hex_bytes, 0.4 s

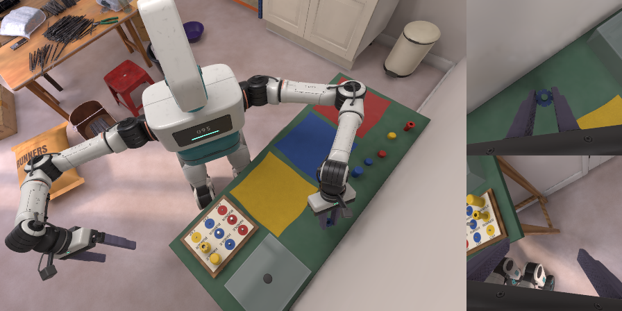R -460 792 69, 39 92 -7, -90 37 -24, 128. L 238 849 158, 12 94 -32, -94 0 -33, 29. Base. Camera 1702, -9 89 45, 100 10 0

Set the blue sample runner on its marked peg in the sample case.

800800800800800800000806AC05A67D380B868D3E800800800
